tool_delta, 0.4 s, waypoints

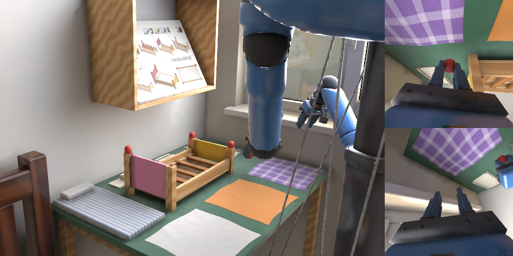R 466 446 1544, -16 82 55, -96 0 -28, 38. L 247 578 1543, -30 87 38, -78 0 -63, 25. Base. Camera 1399, 1 29 96, 100 -2 0

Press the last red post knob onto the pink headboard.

R500500500 L482565407498500496475 B500500500
